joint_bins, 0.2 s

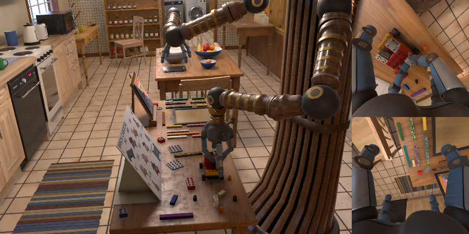R joints 29 66 79 95 -66 -102 -129, 259 -852 1074, 0 0 -100, 98 18 0, 195, tips 0 -110 179, 109 0 179, 0 109 179, -109 0 179. L joints 47 59 -114 113 52 -83 51, 503 103 855, -1 -1 -100, -92 39 0, 10, tips 0 15 178, 116 0 177, 0 -14 179, -116 0 176. Torso joints 483. Base. Camera 1150 1199 1598, -36 -85 -39, -91 41 -4

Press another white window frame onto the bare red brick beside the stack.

128 128 128 128 128 128 128 255 128 128 128 128 128 128 128 128 128 128 128 128 128 127 127 127 127 129 128 0 128 128 128 128 128 128 128 128 128 128 128 128 128 128 128 128
